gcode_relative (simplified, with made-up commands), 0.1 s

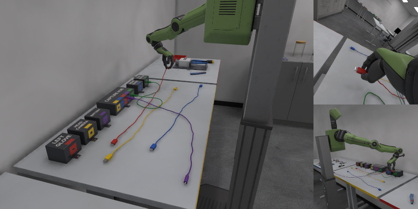R 473 -432 135, -7 2 -100, -99 12 7, 9, tips 15 34 124, 24 60 125, 6 57 125, -10 42 56. Base. Camera -80 935 517, 39 -82 -41, -91 -42 -1

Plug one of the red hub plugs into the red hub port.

G91 G1 X0.3 Y0.1 Z9.8 A0.0 B0.0 C0.0 S0.0
